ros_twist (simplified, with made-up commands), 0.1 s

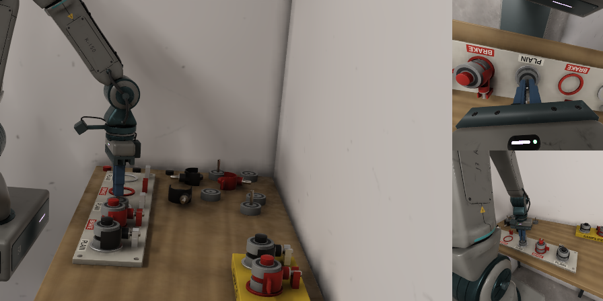R 352 89 56, 1 0 -100, -31 95 0, 6. Camera 534 -1404 543, 4 97 -24, 100 -2 8

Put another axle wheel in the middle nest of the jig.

twist: {linear: {x: -0.001, y: 0.000, z: -0.004}, angular: {x: 0.08, y: -0.02, z: 0.00}}
gripper: {position: 0.024}
